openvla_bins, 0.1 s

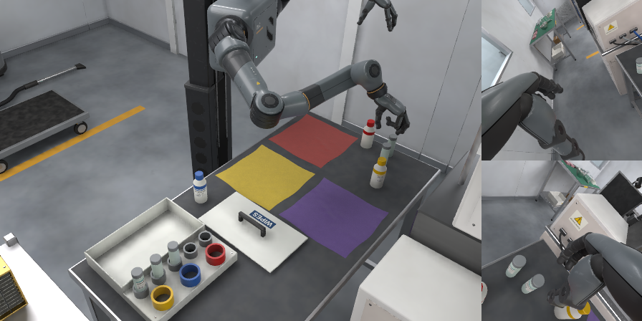R 501 -113 1528, 0 78 62, 93 23 -29, 48, tips 17 15 124, 26 79 125, 6 79 124, -13 40 67. L 516 -521 1729, -1 78 63, -91 -26 32, 96, tips 17 13 122, 29 -106 123, 6 -107 125, -18 -107 121. Base. Camera 1039, 0 -78 -63

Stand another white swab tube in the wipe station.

130 134 135 128 128 128 128 128 128 128 128 128 128 128 128 128 128 128 128 128 128 128 128 128 128 255 128 128 128 128 128 128 128 128 128 128 128 128 128 128 128
